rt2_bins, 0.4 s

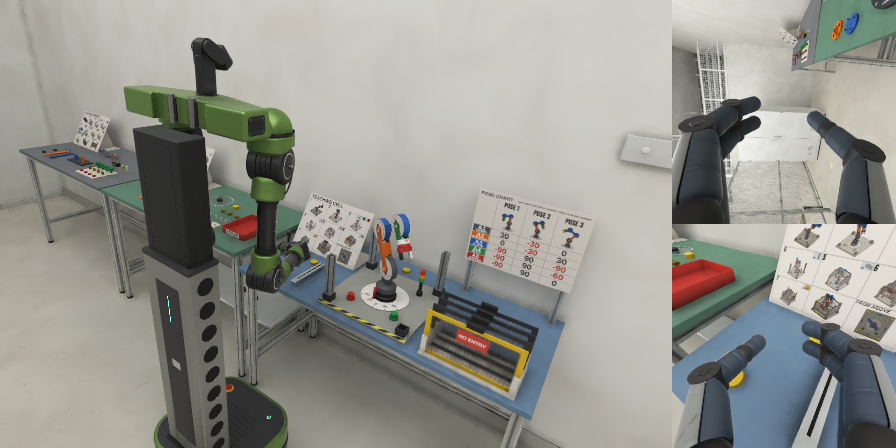R 491 40 942, 80 48 -35, 55 -83 11, 39, tips 0 -28 146, 12 27 147, -12 27 146. L 180 660 1176, 22 97 -7, -2 -7 -100, 49, tips 0 34 146, 12 -33 146, -12 -32 146. Base. Camera -806 -1079 1842, 75 51 -41, 58 -81 6

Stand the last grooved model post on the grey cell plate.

0 134 122 122 125 145 122 177 128 128 128 128 128 128 128 128 128 128 128 128 128 128 128 155 128 128 128 128 128 128 128 128 128 128 128 128
